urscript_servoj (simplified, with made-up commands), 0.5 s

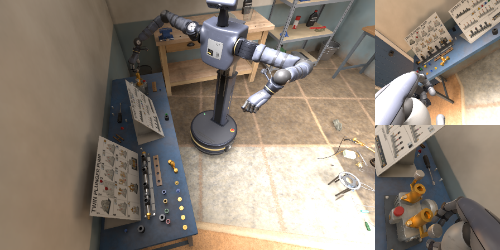R joints 56 100 -83 88 122 -32 -41, 408 -603 965, -1 0 -100, 98 17 -1, 31, tips 15 24 124, 24 70 125, 6 70 126, -10 40 66, -21 39 59. L joints 110 100 -93 109 104 -71 -19, 418 460 1154, 0 0 -100, -88 48 0, 23, tips 17 -21 106, 16 -73 108, 6 -44 74, -10 -40 66, -21 -39 60. Torso joints 771. Base. Camera 1127 666 1860, -46 -44 -77, -66 75 -4
right: servoj([0.9814, 1.7425, -1.4476, 1.5396, 2.1376, -0.5611, -0.7128])
right: rq_move(173)
right: set_thumb([0.015, 0.024, 0.124])
right: set_index([0.024, 0.070, 0.125])
right: set_middle([0.006, 0.070, 0.126])
right: set_ring([-0.010, 0.040, 0.066])
right: set_little([-0.021, 0.039, 0.059])
left: servoj([1.9189, 1.7367, -1.6243, 1.8974, 1.8186, -1.2468, -0.3314])
left: rq_move(194)
left: set_thumb([0.017, -0.021, 0.106])
left: set_index([0.016, -0.073, 0.108])
left: set_middle([0.006, -0.044, 0.074])
left: set_ring([-0.010, -0.040, 0.066])
left: set_little([-0.021, -0.039, 0.060])
set_torso([0.771])
set_base([0.000, 0.000, 0.0000])

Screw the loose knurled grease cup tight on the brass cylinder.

right: servoj([1.1006, 1.4934, -1.4413, 1.0626, 2.3862, -1.2731, -1.7042])
right: rq_move(172)
right: set_middle([0.006, 0.071, 0.126])
set_base([0.000, 0.000, 0.0003])
